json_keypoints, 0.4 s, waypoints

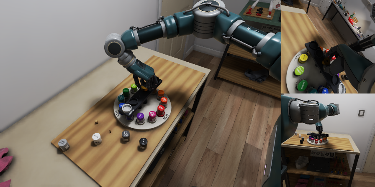R 529 -149 128, 0 1 -100, -88 -47 0, 29, tips 15 25 124, 24 69 125, 6 70 125, -10 41 65, -22 39 59. Base. Camera 233 289 609, 42 -57 -71, -82 -58 -1
{"arm": {"points": [529.1, -149.3, 248.3, 550.3, -136.9, 128.3, 507.2, -160.1, 128.3], "thumb": [15.0, 25.2, 123.8], "index": [23.6, 68.7, 125.0], "middle": [6.0, 69.6, 124.8], "ring": [-9.8, 40.7, 65.3], "little": [-21.6, 38.9, 59.2]}, "base": [0.0, 0.0, 0.000]}

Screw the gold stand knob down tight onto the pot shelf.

{"arm": {"points": [528.7, -149.5, 247.6, 549.9, -145.1, 127.5, 506.8, -152.0, 127.6], "thumb": [15.0, 28.7, 123.6], "index": [23.6, 66.1, 125.4], "middle": [6.5, 66.3, 125.2], "ring": [-9.8, 39.7, 65.7], "little": [-21.1, 39.4, 59.3]}, "base": [-0.6, -0.9, -0.001]}
